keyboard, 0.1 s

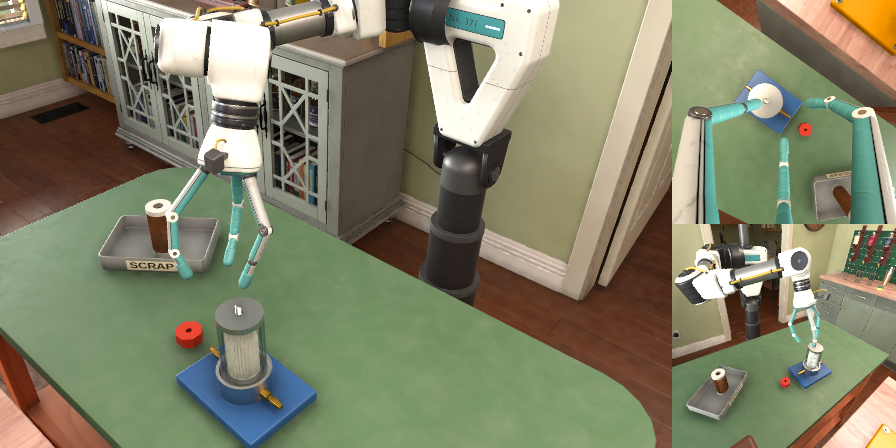R -150 526 651, -12 95 -29, -81 7 58, 76, tips 0 -45 200, 38 22 199, -38 22 199. Camera 744, 1 56 83, 100 -2 0

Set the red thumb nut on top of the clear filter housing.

> a7 f2 w7 i2 q3
